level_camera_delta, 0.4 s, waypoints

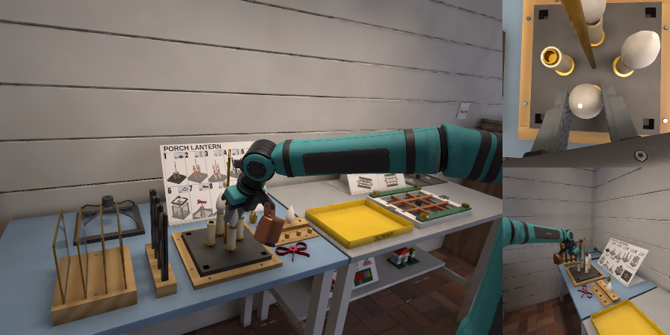R -23 404 760, -29 89 35, 77 -1 64, 31. Base. Camera 555, 2 31 95, 100 -7 0

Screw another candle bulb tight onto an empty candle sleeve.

R498500499500590500495 B500500500
